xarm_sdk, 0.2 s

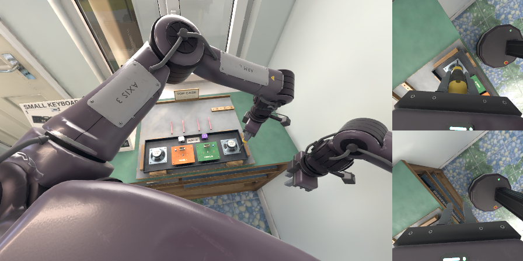R 403 -231 176, 0 1 -100, -100 0 0, 25. L 528 -52 196, 0 0 -100, -98 19 0, 31. Base. Head 22 55. Camera 122 24 732, 53 22 -82, 37 -93 0
right.set_servo_cartesian([402.8, -230.9, 176.5, -179.8, 0.4, -90.0])
right.set_gripper_position(193)
left.set_servo_cartesian([528.0, -52.2, 196.3, 179.9, -0.1, -101.2])
left.set_gripper_position(242)
base.move(0.0, 0.0, 0.0)
head.move(21.9, 55.0)

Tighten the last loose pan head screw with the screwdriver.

right.set_servo_cartesian([403.1, -230.8, 176.5, -179.8, 0.4, -90.0])
left.set_servo_cartesian([527.6, -51.5, 194.5, 180.1, 0.0, -128.7])
left.set_gripper_position(4)
base.move(0.1, 0.0, 0.0)
